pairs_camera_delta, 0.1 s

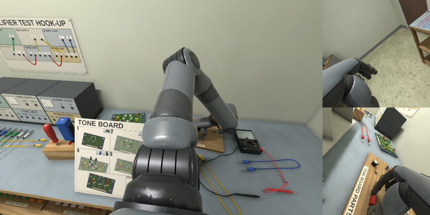R 191 159 772, -5 81 59, -89 -30 34, 12, tips 17 27 123, 25 66 125, 6 43 75, -13 41 66. L -531 337 -87, 0 81 58, 99 7 -10, 96, tips 17 13 122, 29 -106 123, 6 -107 125, -18 -107 121. Base. Head -83 35. Camera 608, 0 -81 -58

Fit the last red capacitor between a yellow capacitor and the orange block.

R: position x=+0 y=+0 z=+0 rotation rx=+0.0 ry=+0.0 rz=+0.1 grip=-1 thumb thumb_x=+0 thumb_y=+1 thumb_z=+0 index index_x=+0 index_y=-1 index_z=+0 middle middle_x=+0 middle_y=+0 middle_z=+0 ring ring_x=+0 ring_y=+0 ring_z=+0 | base forward=+0 left=+0 turn_left=+0.0 | head pan=+0.1 tilt=+0.0
